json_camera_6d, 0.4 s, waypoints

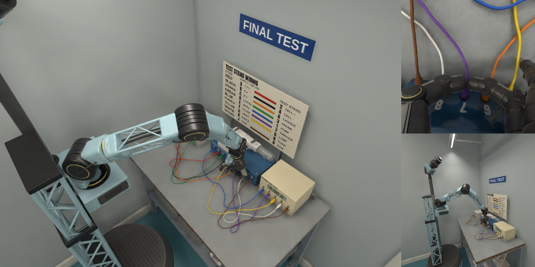R 209 237 1601, 10 67 73, -71 -47 53, 0, tips 0 -14 159, 30 95 176, 0 8 161, -30 98 174. Camera 1326, -4 -72 -69
{"arm": {"position": [0.209, 0.237, 1.601], "rotation": [-0.699, 0.572, -0.430, -0.708, -0.468, 0.529], "gripper": 0.000, "thumb": [0.000, -0.014, 0.159], "index": [0.030, 0.095, 0.176], "middle": [0.000, 0.008, 0.161], "ring": [-0.030, 0.098, 0.174]}}

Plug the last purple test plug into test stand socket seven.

{"arm": {"position": [0.210, 0.236, 1.602], "rotation": [-0.693, 0.579, -0.430, -0.714, -0.468, 0.520], "gripper": 0.010, "thumb": [0.000, -0.022, 0.163], "index": [0.030, 0.096, 0.176], "middle": [0.000, 0.012, 0.164], "ring": [-0.030, 0.098, 0.174]}}
